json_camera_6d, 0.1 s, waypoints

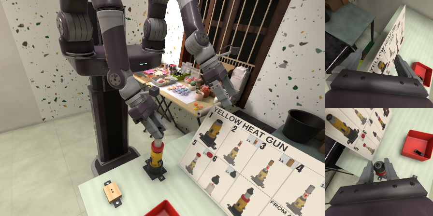R -9 82 554, 55 81 21, -36 45 -82, 33. L 238 -38 570, 54 84 9, -51 41 -75, 94. Base. Camera 1363, 10 -85 -52
{"right": {"position": [-0.009, 0.082, 0.554], "rotation": [0.752, -0.379, -0.539, -0.357, 0.454, -0.817], "gripper": 0.033}, "left": {"position": [0.238, -0.038, 0.570], "rotation": [0.669, -0.357, -0.651, -0.512, 0.414, -0.753], "gripper": 0.094}, "base": [0.000, 0.000, 0.000]}

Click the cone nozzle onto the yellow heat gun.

{"right": {"position": [-0.010, 0.082, 0.554], "rotation": [0.748, -0.385, -0.541, -0.358, 0.453, -0.817], "gripper": 0.000}, "left": {"position": [0.238, -0.039, 0.569], "rotation": [0.669, -0.349, -0.656, -0.517, 0.415, -0.748], "gripper": 0.094}, "base": [0.000, 0.000, -0.001]}
